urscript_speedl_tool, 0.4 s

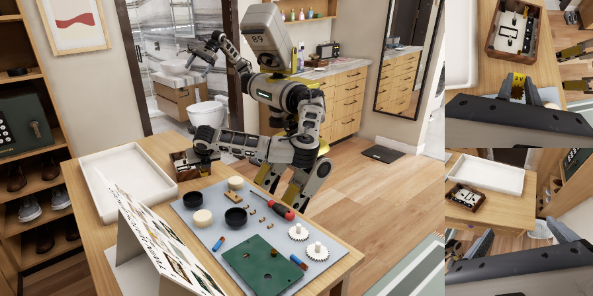R -159 253 1460, -63 68 -38, -72 -33 61, 110. L -116 501 902, -16 80 58, 96 0 28, 25. Base. Camera 1408, -4 43 90, 100 8 0

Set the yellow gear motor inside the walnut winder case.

speedl(in_tool([0.000, 0.000, 0.000, 0.00, 0.00, 0.00]), a=5) # right
rq_move(0) # right
speedl(in_tool([0.117, -0.050, 0.091, 0.82, 0.00, -1.11]), a=5) # left
rq_move(255) # left
set_base([0.000, 0.000, 0.000])
